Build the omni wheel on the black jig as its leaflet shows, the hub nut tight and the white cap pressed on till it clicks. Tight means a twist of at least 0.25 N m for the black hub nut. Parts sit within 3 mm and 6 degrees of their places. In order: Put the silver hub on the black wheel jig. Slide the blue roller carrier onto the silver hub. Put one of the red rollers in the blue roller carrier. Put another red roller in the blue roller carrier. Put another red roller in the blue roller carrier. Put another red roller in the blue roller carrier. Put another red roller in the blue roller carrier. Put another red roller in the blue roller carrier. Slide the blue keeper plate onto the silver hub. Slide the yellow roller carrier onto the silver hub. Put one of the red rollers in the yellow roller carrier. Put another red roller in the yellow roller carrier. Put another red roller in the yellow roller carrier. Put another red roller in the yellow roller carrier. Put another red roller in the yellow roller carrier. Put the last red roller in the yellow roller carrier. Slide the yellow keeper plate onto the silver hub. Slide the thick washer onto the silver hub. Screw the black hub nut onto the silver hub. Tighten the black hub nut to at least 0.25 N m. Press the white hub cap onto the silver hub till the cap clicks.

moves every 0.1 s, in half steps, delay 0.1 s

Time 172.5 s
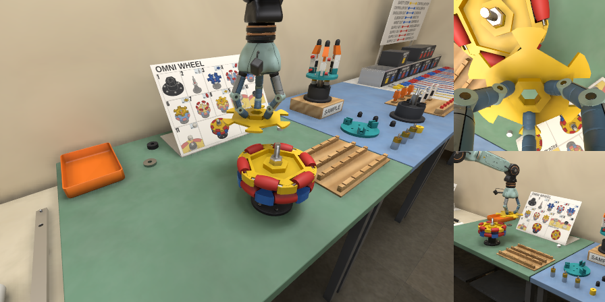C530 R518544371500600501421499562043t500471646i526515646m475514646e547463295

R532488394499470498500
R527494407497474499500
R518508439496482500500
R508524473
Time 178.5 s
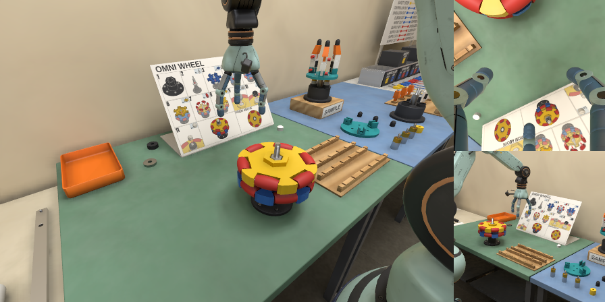C530 R508548393500600500409500541119t500432650i559534650m442533650e536447320

Rt500489497
hold
Rt500497499i501501499
Rt500501500
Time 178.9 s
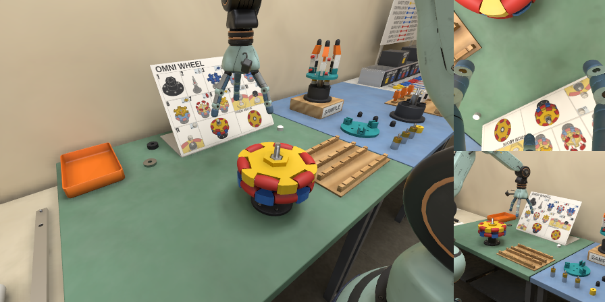C530 R508548393500600500409500541142t500417646i571541647m429541647e536447320

R494502496500498500500t500512500i491495499m509495499
R480508487500494500500t500513500i490494500m510494500
R462518475500488500500t500511499i491495499m509495499
R439526460500480500500t500507500i491495500m509495500
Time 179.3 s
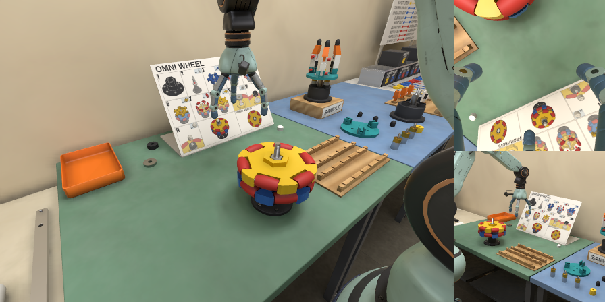C530 R504550390500600500407500537125t500430647i561535647m439535647e535447319

R420534451500474500500t500506500i490494500m509495500
R408540444500472500500t500505500i490494500m510494500
R400542450500470500500t500506500i490494500m510494500
R392544462499466503500t500507500i490494500m510494500
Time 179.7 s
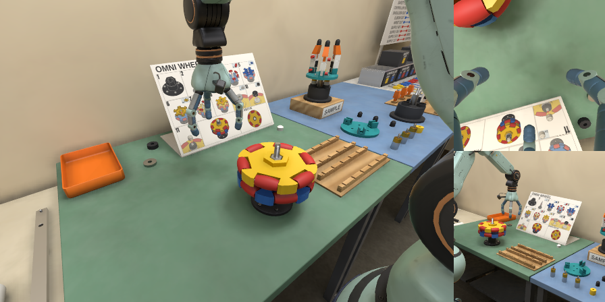C530 R488557380501600500402501520105t500436647i551529647m449529647e530449319

R392546484499466503500t500508500i490494500m510494500
R390548506499466503500t500508500i490494497m510494498
R389546525501466502500t500508500i490494493m510494494
R392544542501468502500t500509500i489494488m510494489
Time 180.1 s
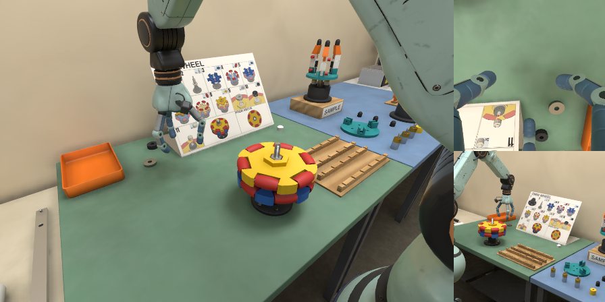C530 R464566378501600500400501495079t500446647i538522645m461522646e517457324

R399542550501470502500t500509499i495497493m509495488
R409540548499474503500t500512493i496498494m504498494
R432538539501480502500t500512490i497499496m502499496
R461536522501488502500t500511488
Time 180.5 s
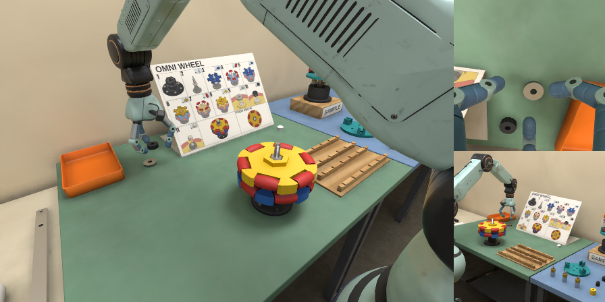C530 R443575388501600499404501474056t500460643i529517635m471516634e502476333

R485528510t500507497i496498498m504498497
Rt500498503i500500499m500500499
R501502502t500499500i501500500
Rt500501497i499499499m501499500
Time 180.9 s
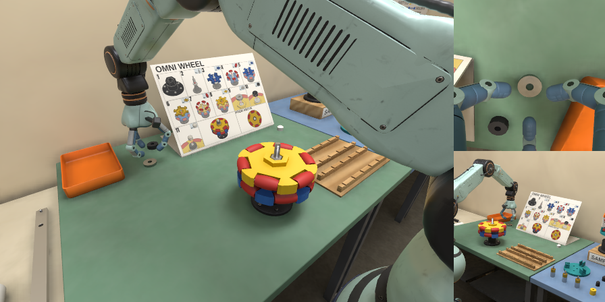C530 R440580390501600500405500470048t500466638i526516632m473515632e498484336

Rt500505497i495497498m505497498
R499508503t500501498i501500501m500500501
R497524503501498502500t500500498i502501501
R497538503
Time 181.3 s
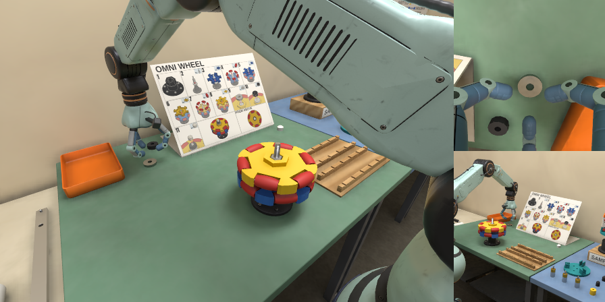C530 R439581390500600500405500470044t500469634i525515632m475514632e498484336

R496546502
R498546501m499501500
R500536500
R500522500
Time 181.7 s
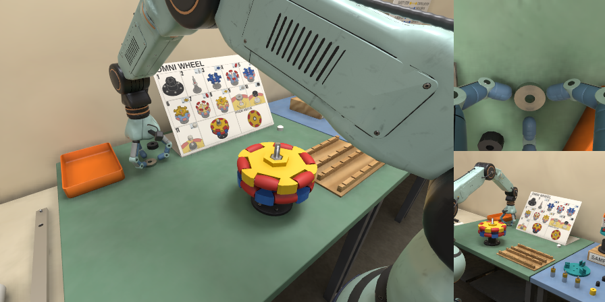C530 R439591390500600500405500469047t500468633i527516632m473516633e496489338

R500510500
hold
hold
Rt500504500i496498500m504498500
hold
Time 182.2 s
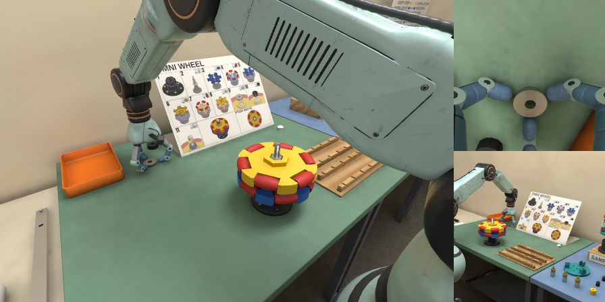C530 R439592390499600500405499469047t500468632i527516632m473516632e496490338

Ri496498500m504498500
Rt500506500i496498500m504498500
Ri496498500m504498500
Ri500500501m500500501
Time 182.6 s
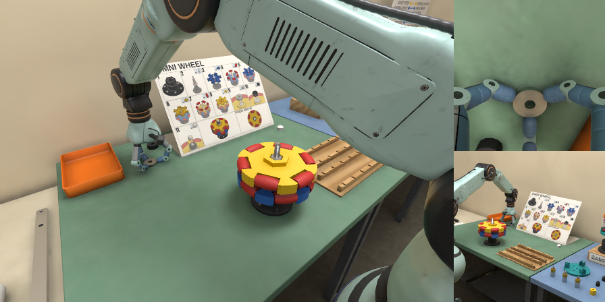C530 R439592390499600500405500469036t500475632i523513632m477513632e496490338

Rt500499499i498499499m501499499
Rt500501498i495497497m504497497
Rt500503498i493496496m507496496
Rt500504498
R500500500
hold
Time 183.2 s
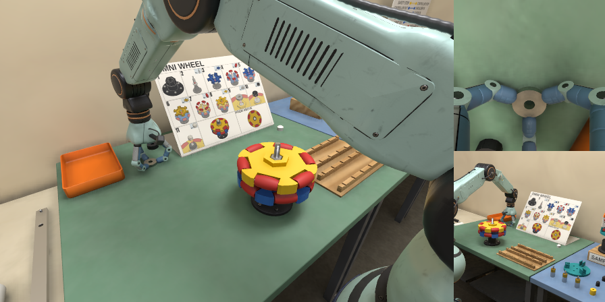C530 R439593390500600500405500469034t500475631i521512632m478512631e496490338

hold
R500482500
R504460498
R520444490
R541440479
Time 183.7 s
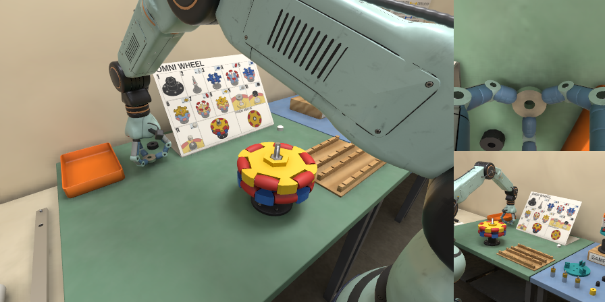C530 R440587390499600500405500470034t500475631i521512632m478512631e497487337

R572442464
R598448454
R608454447
R610456447
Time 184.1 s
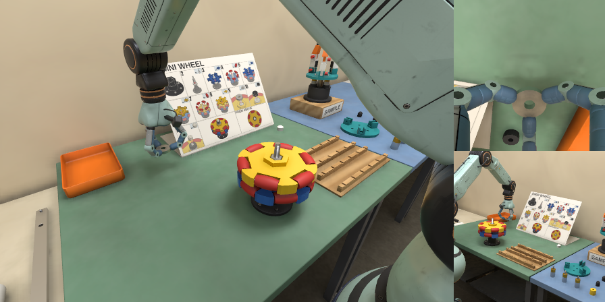C530 R456575382499600501405499470034t500475631i521512632m478512631e507469331

R612454446
R612454446
R610456447
R612454446
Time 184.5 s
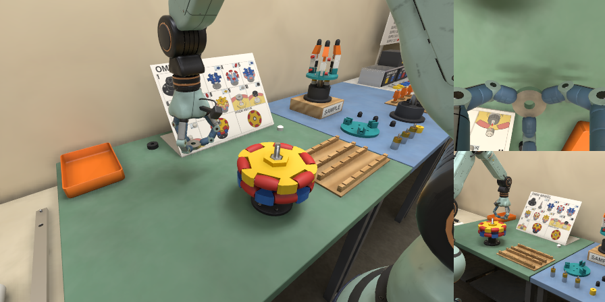C530 R480566370498600501405499469034t500475631i521512632m478512631e523451319

R612454446
R608454447
R612454446
R610456447
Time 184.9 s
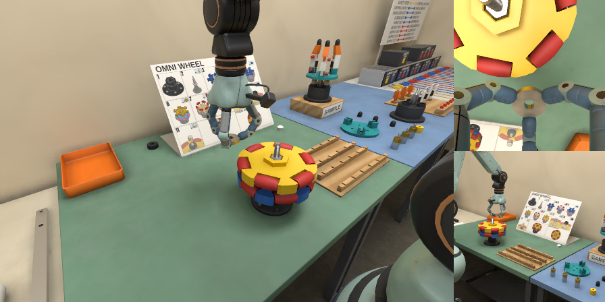C530 R504556358498600501405499469034t500475631i521512632m478512631e539440303

R601460450
R590466457499500498500
R556494473
R524518490
